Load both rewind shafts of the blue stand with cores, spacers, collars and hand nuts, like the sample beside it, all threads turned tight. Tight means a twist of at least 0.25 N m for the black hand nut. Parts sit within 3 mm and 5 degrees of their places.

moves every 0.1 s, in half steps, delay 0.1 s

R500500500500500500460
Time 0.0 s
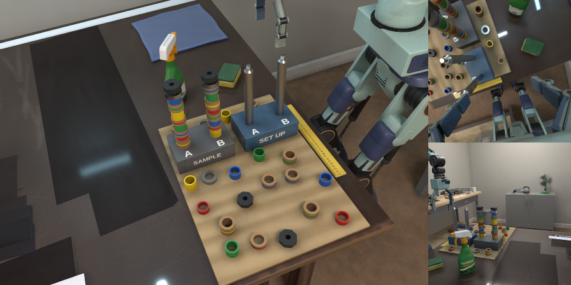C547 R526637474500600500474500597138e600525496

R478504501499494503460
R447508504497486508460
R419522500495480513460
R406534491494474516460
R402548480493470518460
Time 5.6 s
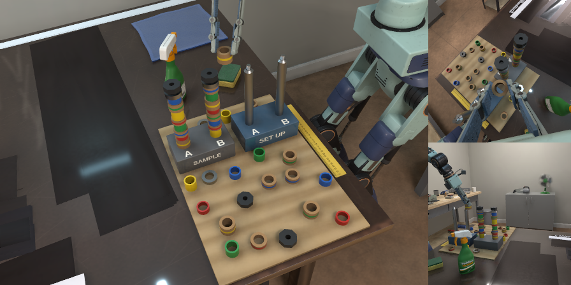C547 R503626448489588454403499523037e586531512

R552492475499486498500
R526498484499492498500
hold
hold
hold
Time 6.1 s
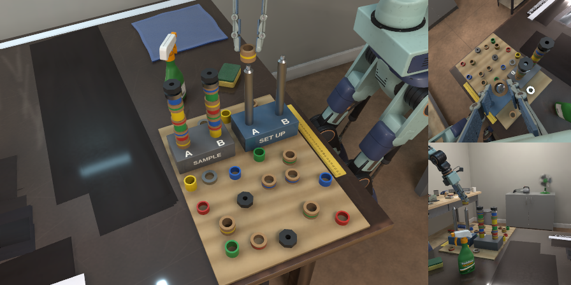C547 R510625445492588454401500516037e589529510

R501524497
R501546497
R501546497
R500538500
R500558500
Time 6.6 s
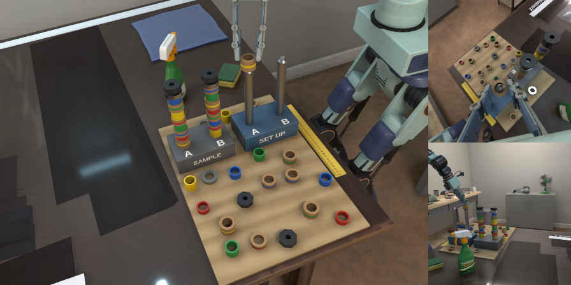C547 R510634445493588453401500516037e585531512

R500584500
R498594501
R498596501
R498596501
R498598501
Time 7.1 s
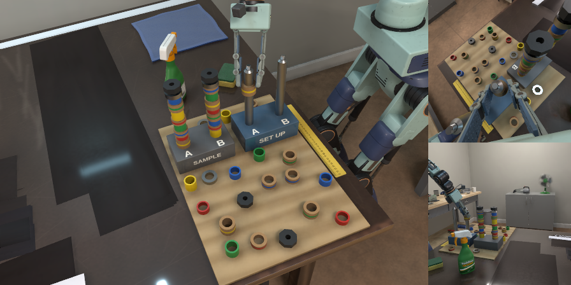C547 R510659444493588453401500516037e570540515

R498598501
R496592502
R496564502
R498536501
R498514501
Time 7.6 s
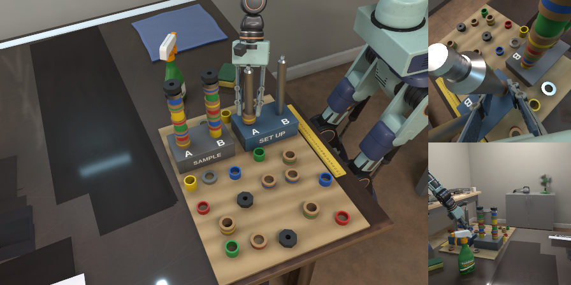C547 R510679444493588453401501515037e557551516

hold
hold
R496498502500502500516
hold
hold
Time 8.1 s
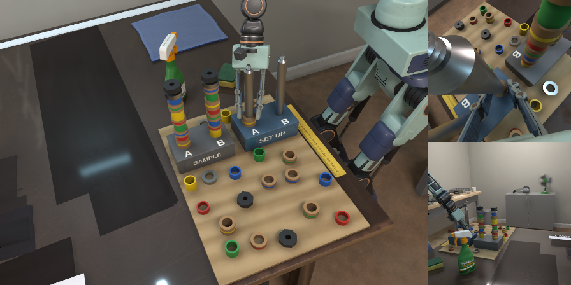C547 R510680445493588453401500516046e557552517

hold
R502494499
R502464499500502500500
R503430497500504500500
R503408492500506500500
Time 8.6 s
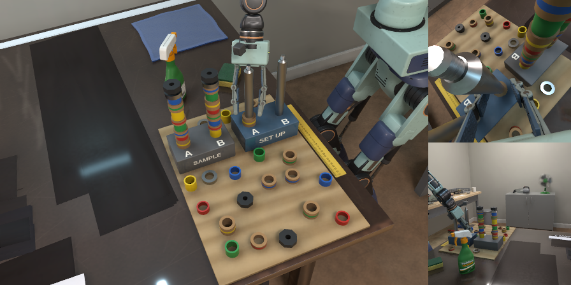C547 R510670444491588454402500519053e562547516

R499396487500506500500
R497394484500506500500
R496394480500508500500
R494398472499508498500
R491402465499508498500
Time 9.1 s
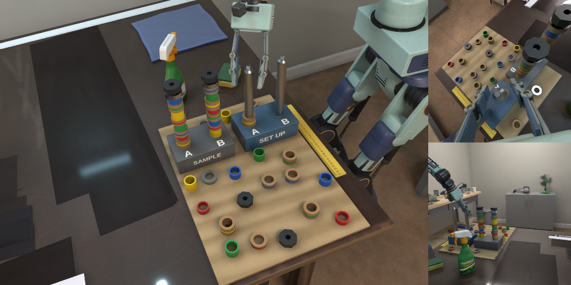C547 R509644440488588454403500525053e580533510

R486406458500508500500
R481408452500508500500
R478416444499510498500
R473424438500510500500
R468434427500510500500
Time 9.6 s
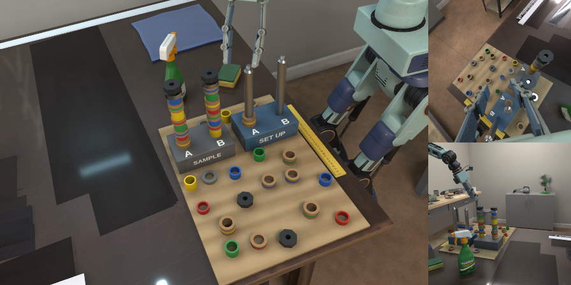C547 R504619425484588456406500534053e585530501

R464448418500510500500
R457470412498510501500
R453490407498510501500
R451516412498510501500
R453540418498510501500
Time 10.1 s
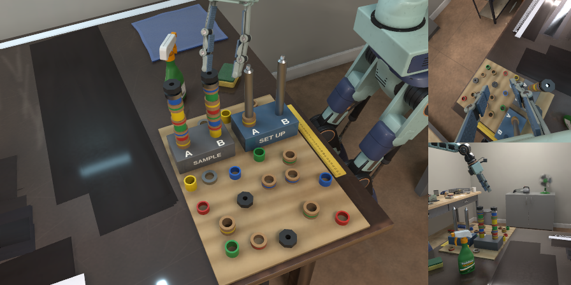C547 R492613401481589458410501543053e572539488

R456562430499508503500
R459576442499506503500
R465590454
R471598465498504501500
R476602476
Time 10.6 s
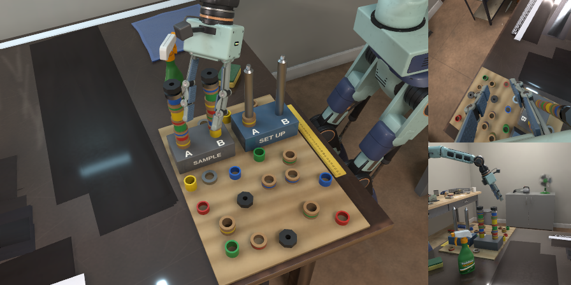C547 R482637385478589459412501548053e559554474

R481604482499502503500
R484608488499502503500
R488608492
R489608496
R492604497
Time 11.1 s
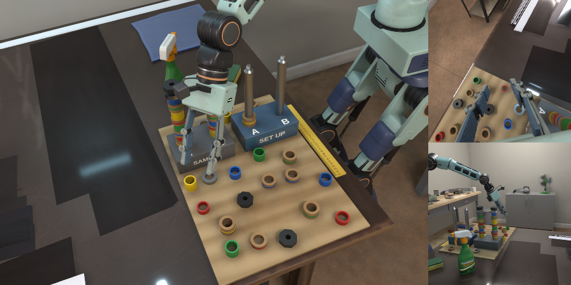C547 R478663382477588459412500548053e551568469

R495602498500502500500
R497598499
R500578500
R500552500
R501526502
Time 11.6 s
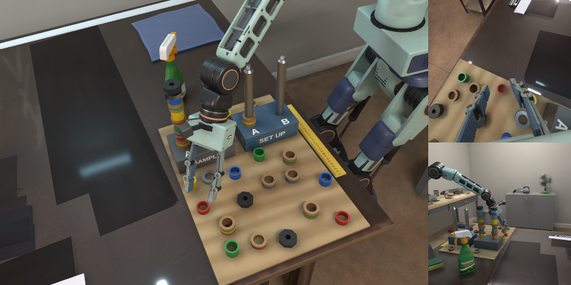C547 R477687382477588459413500549053e546580465

hold
hold
hold
R499528498
R499552498
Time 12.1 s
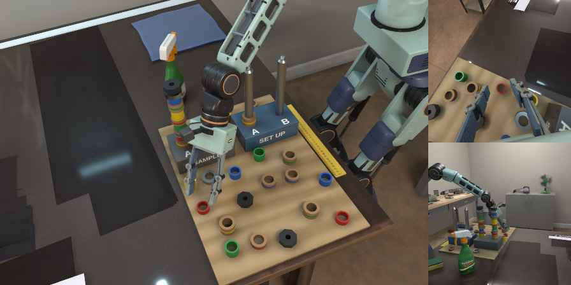C547 R478691382477588459413500549053e546582465

R499554498
R500534500
R500516500
hold
hold
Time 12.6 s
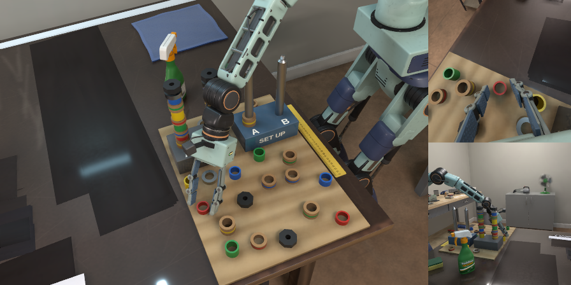C547 R477698381477588459413500549053e544588463

R500500500500500500476
R500500500
hold
hold
hold
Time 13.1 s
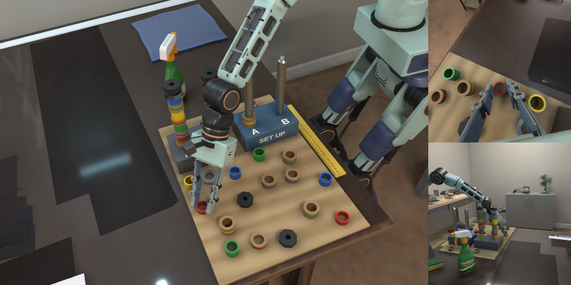C547 R477698381477588459413500549032e544588463

hold
R500500500500500500495
hold
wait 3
R506470504500494500500
R513436510500490500500
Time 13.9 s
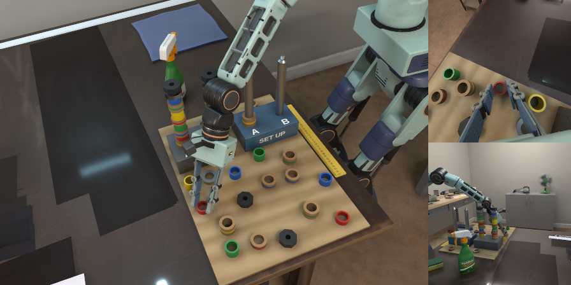C547 R478695382478588459412500547032e544586465

R522414521500488500500
R532412528500486500500
R533410536500486500500
R536410541499488498500
R534412548501488497500
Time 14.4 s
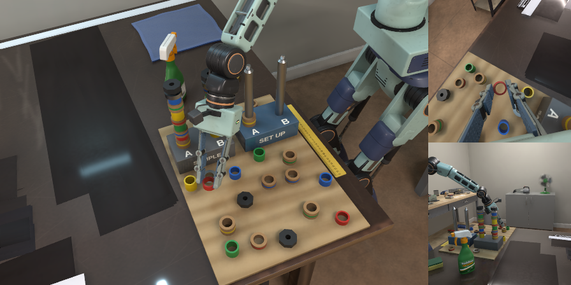C547 R485674389481588456408499538032e549565477

R534416553501488497500
R533418555499490498500
R531418561499490498500
R529420566502490499500
R528426569501490497500
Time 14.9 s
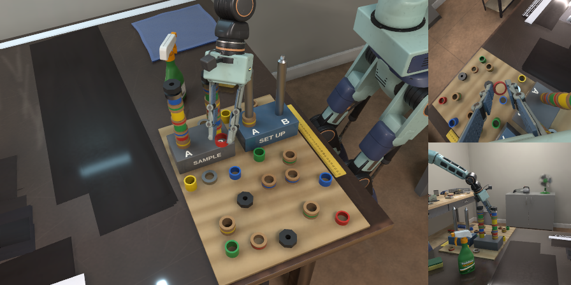C547 R494651404486588455404499529032e559548494

R529432570499492498500
R528436575499492498500
R531442580501490497500
R533450586501490497500
R537464589500492500500
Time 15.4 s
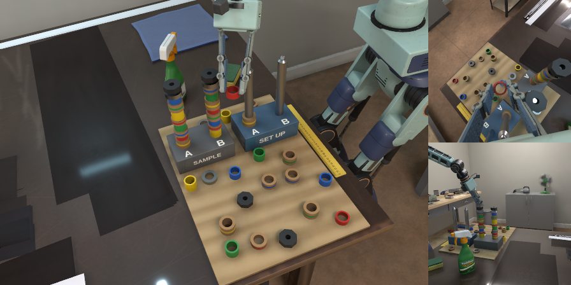C547 R502633425490588454402500521032e574537510

R539474588500492500500
R534488572
R523498551499496498500
R511502526
hold
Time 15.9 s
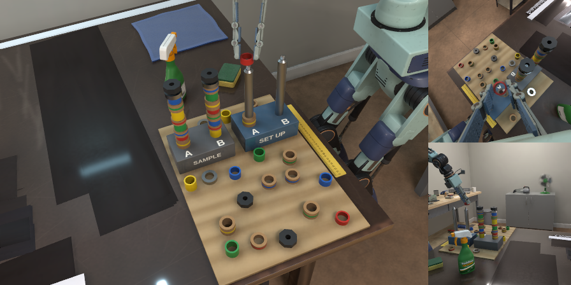C547 R510629444492588453401500516032e586531517

hold
hold
hold
hold
R500520500502500499500
R500540500
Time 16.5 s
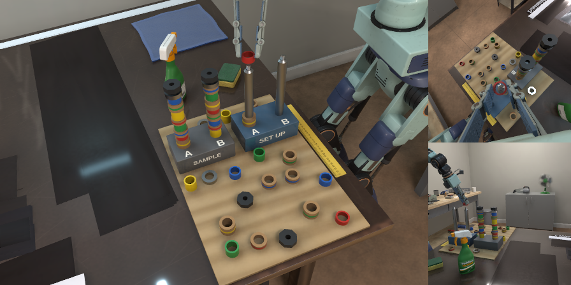C547 R510629444492588453401500516032e585532517

R500542500
R501538502
R500550500
R499570498
R500580500
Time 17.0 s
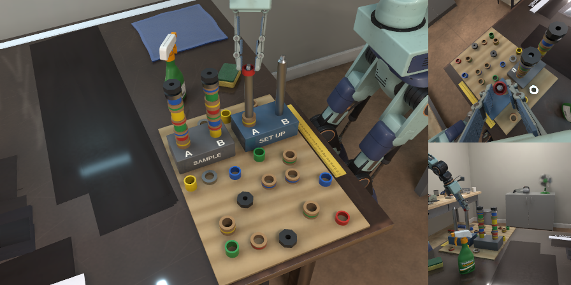C547 R510643444493588454401500516032e577536519

R500578500
R501580502
R498580501
R501580502
R498576501
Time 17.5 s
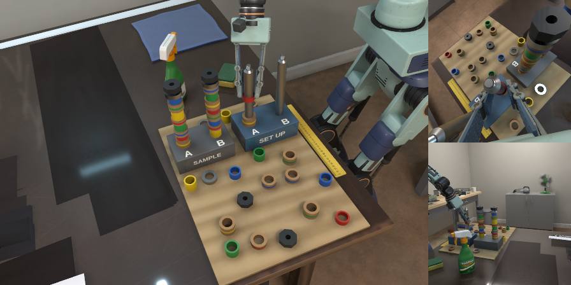C547 R510667444493588454401500516031e564546520

R498554501
R500532500
R500514500
hold
R500500500502500499500
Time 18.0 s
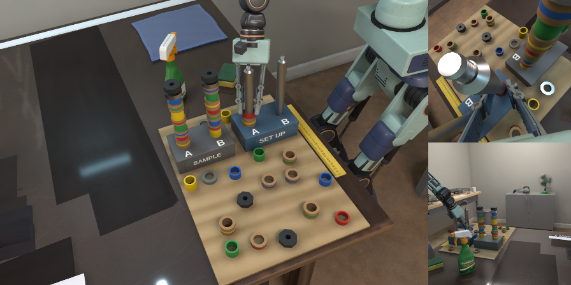C547 R510676444493588454401500516031e559551520

hold
hold
R499500503500500500520
hold
R500500500
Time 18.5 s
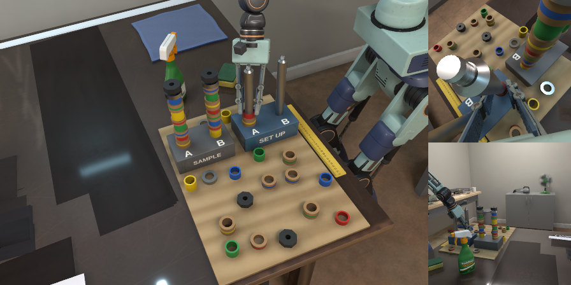C547 R510676445493589454401500516037e559550520

hold
R501496502
R503468512
R504436524
R506414534503500501500
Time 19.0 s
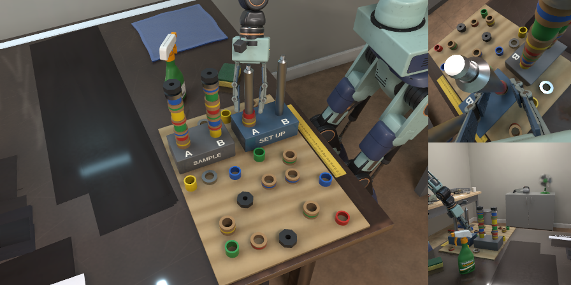C547 R511671446493589454401500516052e564546521

R507404536
R508398529
R509396520501498497500
R509396500504498498500
R510402474504500498500
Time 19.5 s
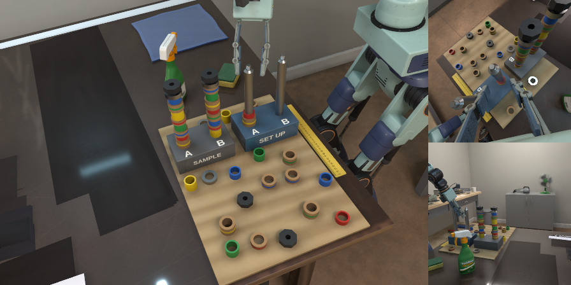C547 R513644454492590457401499516052e584533521

R513426440504500498500
R514452413504500498500
R512490399504500498500
R510518397504500498500
R510540399
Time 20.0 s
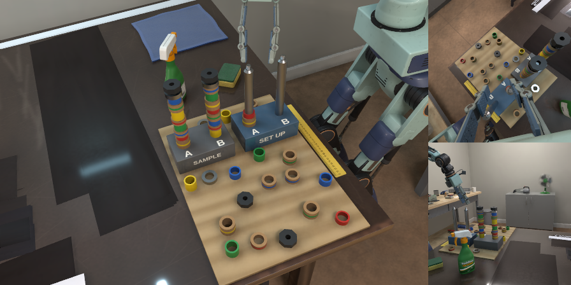C547 R516631434493592460401500516052e584531509

R510554408502500499500
R511568415
R508576424500500500500
R507586436501500502500
R505592446503500501500
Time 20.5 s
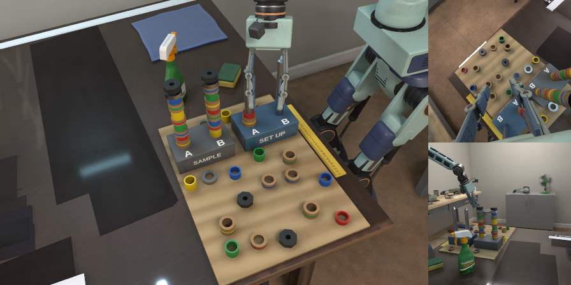C547 R519648411494593462401501516052e569540495

R504598455
R504602465
R505606476501502502500
R503602486
R501578493500500500500
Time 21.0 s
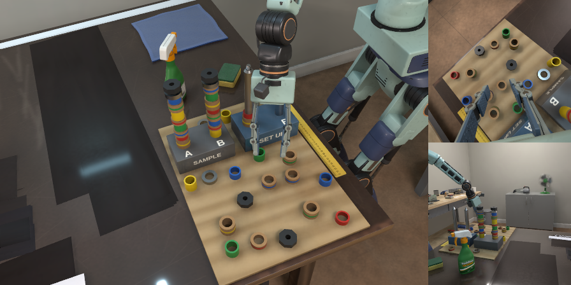C547 R520678400494593464401500516052e557554481

R500556500
R499526503501500502500
hold
hold
R500500500
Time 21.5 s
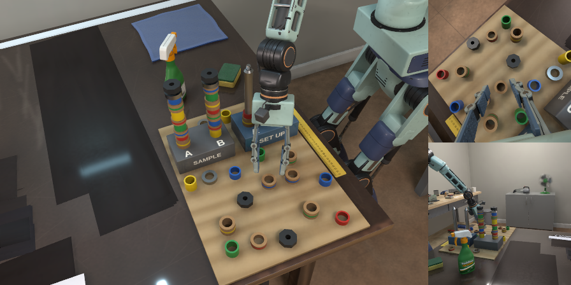C547 R520686400494593465401500516052e555557478

R500506500
R500528500
R500550500
R500550500
R500536500
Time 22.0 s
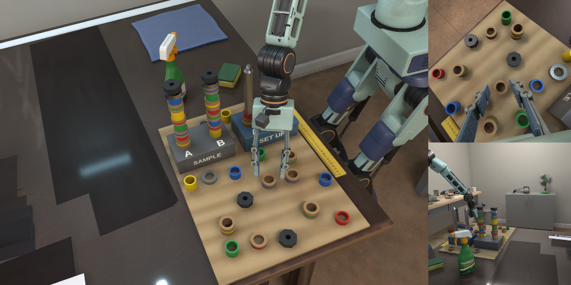C547 R520693400494593465401500516052e552563476

R500518500
hold
hold
R501498502500500500483
hold
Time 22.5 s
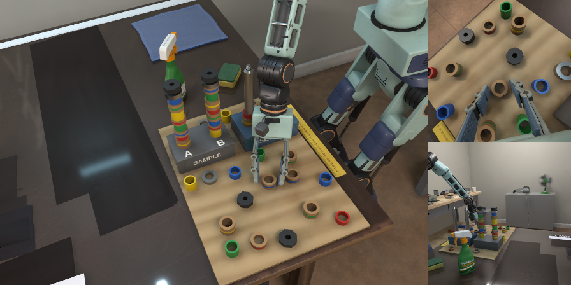C547 R521697400494593465401500516051e551564475

R500500500
hold
hold
hold
R501472502500500500496
R500440504
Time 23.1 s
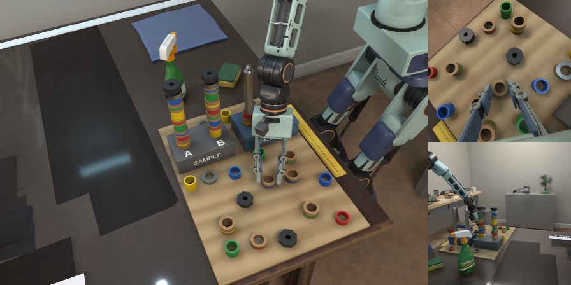C547 R521696400494593465401500516038e552562476

R499414512
R496408517
R493404523
R491404528
R490404533
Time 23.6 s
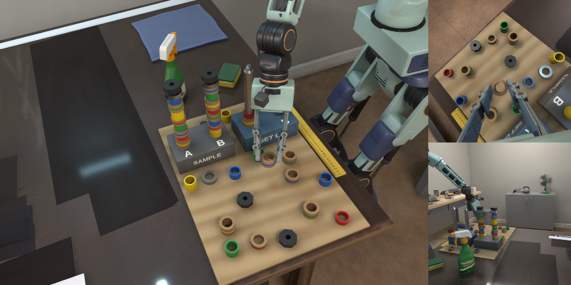C547 R519672404494593465401499516037e561548487

R490410537
R487414541
R485412546
R485416550
R483418556e535476544
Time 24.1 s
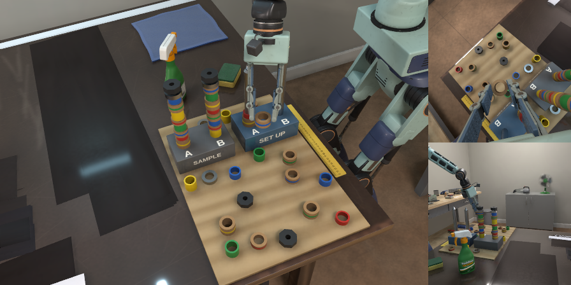C547 R516647416494593465401499516037e572538499

R482424563
R482432569
R484446577
R485462581
R489482570
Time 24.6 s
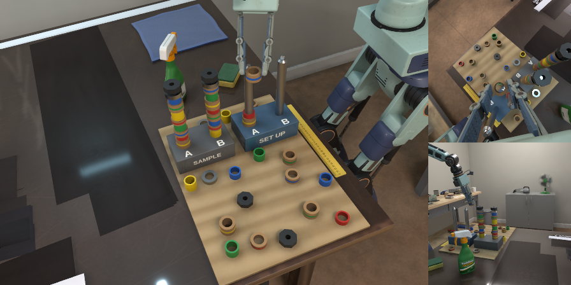C547 R511629435494593465401500516037e583532510

R495498553
R497504528
R500502509
R500502500
hold
